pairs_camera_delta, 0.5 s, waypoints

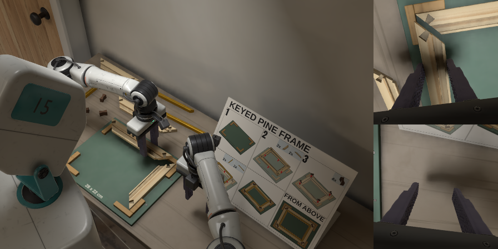R 36 224 1309, 1 66 75, 78 47 -42, 64. L -125 76 1482, -2 64 77, -63 59 -51, 42. Base. Camera 2071, -1 -66 -75

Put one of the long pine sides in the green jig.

R: position x=-1 y=+0 z=+0 rotation rx=+0.3 ry=-0.4 rz=+0.3 | L: position x=+7 y=+10 z=+4 rotation rx=+3.2 ry=-2.6 rz=+2.2 grip=-40 | base forward=+0 left=+0 turn_left=+0.0
